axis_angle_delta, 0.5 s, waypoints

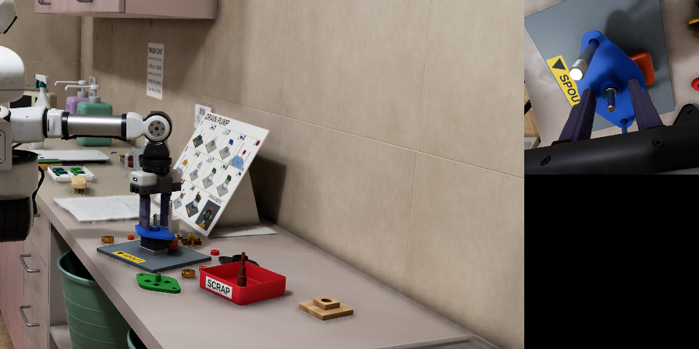R 636 214 995, 1 0 -100, 98 18 1, 39. Base. Camera -60 -1390 1434, 51 84 -18, 86 -51 6

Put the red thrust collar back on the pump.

position: 1.9 -0.4 5.2; rotation: 0.01 -0.02 -1.00 6.7; gripper: 3.5
